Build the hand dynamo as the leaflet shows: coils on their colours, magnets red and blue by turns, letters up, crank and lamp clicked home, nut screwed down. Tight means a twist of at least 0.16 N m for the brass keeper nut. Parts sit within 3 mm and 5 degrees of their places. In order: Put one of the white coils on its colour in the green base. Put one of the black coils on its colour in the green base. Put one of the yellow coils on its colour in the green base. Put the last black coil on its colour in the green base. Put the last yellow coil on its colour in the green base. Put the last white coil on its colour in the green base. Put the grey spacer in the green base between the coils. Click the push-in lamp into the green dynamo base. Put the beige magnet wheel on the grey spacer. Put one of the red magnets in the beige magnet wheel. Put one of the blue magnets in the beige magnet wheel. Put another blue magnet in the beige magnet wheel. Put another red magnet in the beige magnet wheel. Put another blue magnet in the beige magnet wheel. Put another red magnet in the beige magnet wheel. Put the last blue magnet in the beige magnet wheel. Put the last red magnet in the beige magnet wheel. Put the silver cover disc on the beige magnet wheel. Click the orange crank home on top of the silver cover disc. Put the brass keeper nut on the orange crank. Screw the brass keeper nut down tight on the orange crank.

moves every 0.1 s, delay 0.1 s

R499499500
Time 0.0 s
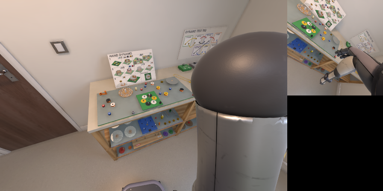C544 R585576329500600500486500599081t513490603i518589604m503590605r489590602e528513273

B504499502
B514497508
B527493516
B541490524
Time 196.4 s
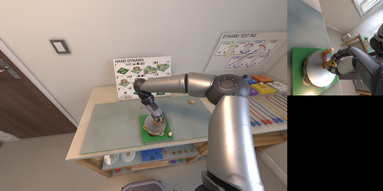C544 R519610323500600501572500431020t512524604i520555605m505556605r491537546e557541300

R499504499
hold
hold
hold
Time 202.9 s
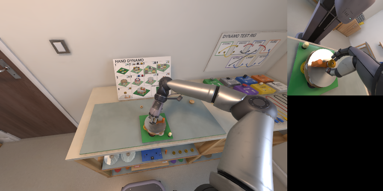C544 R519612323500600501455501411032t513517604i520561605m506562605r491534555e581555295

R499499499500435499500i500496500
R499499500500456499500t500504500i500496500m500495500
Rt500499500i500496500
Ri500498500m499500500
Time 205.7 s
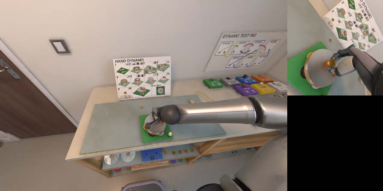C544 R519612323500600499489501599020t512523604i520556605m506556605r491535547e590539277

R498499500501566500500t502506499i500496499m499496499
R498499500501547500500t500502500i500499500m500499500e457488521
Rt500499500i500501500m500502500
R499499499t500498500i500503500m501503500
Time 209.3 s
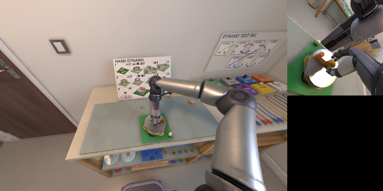C544 R519612323500600501506501400030t512517604i520560605m506560605r491534555e572553300

R499499499500443499500t500504500i500495500m500495500
R499499499500464499500t500504500i500495500m500495500e484488502
Rt500499500i500499500m500499500
Rt500504499i499497499m500499499
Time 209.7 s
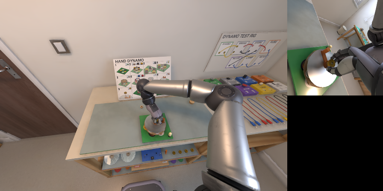C544 R519612323500600501560501420022t513521605i521556606m506555606r491534555e563551303

Rt500509497i499496498m500498498r500500498
Rt500512497i499495498m499496498
R499499500500507500500r500500497
R500499499500527500500t501510498i499494499m500495499
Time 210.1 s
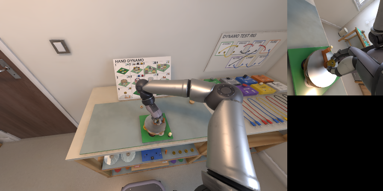C544 R519612323500600501562501422020t513523604i520555605m505555605r491534554e562550303

R500499499500548501500r500500498
R500499499500564501500r500500498
R500499499500571501500r500500498
R499499500500573500500e540505481
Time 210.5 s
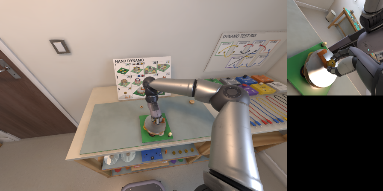C544 R519612323499600501518501402020t512522604i520555605m506555605r491534551e566551302

R499499500499573500500r500501498
R499499500499574501500
R500499499500574501500
R500499499500574501500r500501498
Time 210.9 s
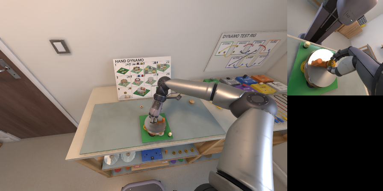C544 R519612323501600501442501418020t512523604i520555605m506555605r491535549e579552295

R500499499500574501500
R499499499500574502500
R499499499500572502500e529493457
R499499499501567502500
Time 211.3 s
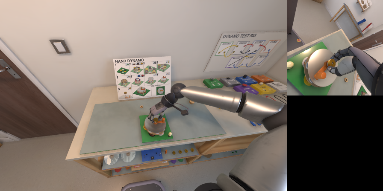C544 R519612323501600501401502485020t512523604i520555606m506556605r491536547e593551282

R498499499501562502500
R498499499501553501500e481445477
R498499499501542501500t503509498m499494498
R499499499500534501500
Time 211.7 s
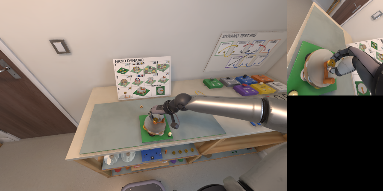C544 R518612323501600501413500549020t512523604i520555605m506555605r491536547e595542272

R499499499500529501500e441436487
R499499498499527501500e466464492
R499500498499529500500e495496500
R500500498499541501500e516519510
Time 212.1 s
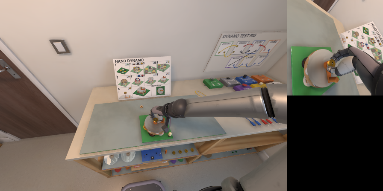C544 R519612323501600500433500574020t513522604i520555605m505555605r491536547e580523268

R500499500501555501500
R500498501502567501500
R499498501502572500500
R499498500502574500500
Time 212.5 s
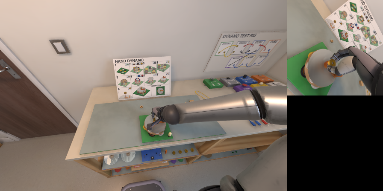C544 R518612323500600499484501599020t514523604i520556606m505556605r491536547e581526272

R499499500501570500500t500507498i499495498m500496498
R499499499501552500500t500503500i500499500m500499500e455492519
R499499499501530500500t500501500i500502500m500502500
Rt500499500i500503500m500503500
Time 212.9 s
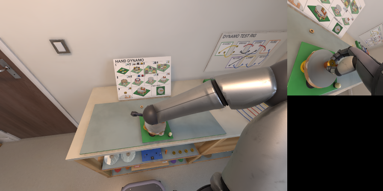C544 R519612323500600500551500586021t514522605i520555605m505556605r491536547e563521280

Rt501497500i500504500m500503500
Rt501496500i500505500m500504500
Rt500496500m500504500r500499504
Rt499498500r500498505
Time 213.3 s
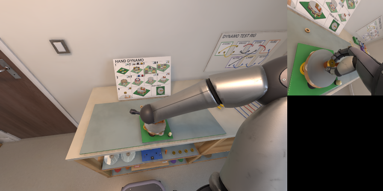C544 R519612323500600501556499583029t514519605i520560605m505560605r491536547e560521282

Rr500498505
Rr500499504
Rt499500500r500500503
hold
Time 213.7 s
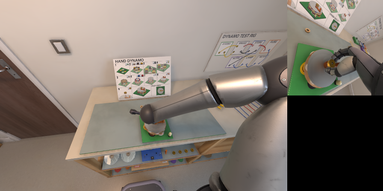C544 R519612323500600501556499583032t513517605i520562605m505562605r492533553e560521282

R499500499500496500500r500500502
R499500500500478500500r500500501
R500500500500456500500
R500500499500439500500e559515478
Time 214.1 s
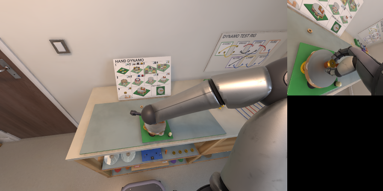C544 R519612323500600501547500588032t513517605i520562605m505562605r491534555e562521281

R500499498500431500500
R499499498501431500500
R499500498501434499500e537512474
R498500499501441499500
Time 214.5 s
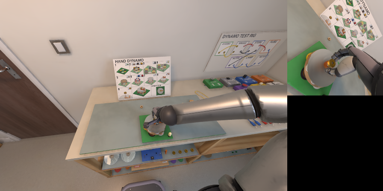C544 R519612323500600499477500597032t513517605i520562605m505562605r491534555e579526274

R499499500501451500500e505496486
R498498502502459500500e518516496
R499497503502463501500
R499499502501461500500
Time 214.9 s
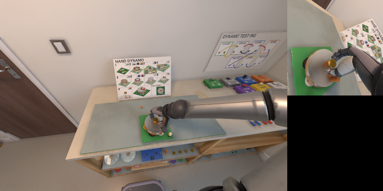C544 R519612323501600500430500572032t513517605i520562605m505562605r491534555e585527269

R500499500500455500500
R499500499500449500500
R499499499500441500500
R500499499500434500500
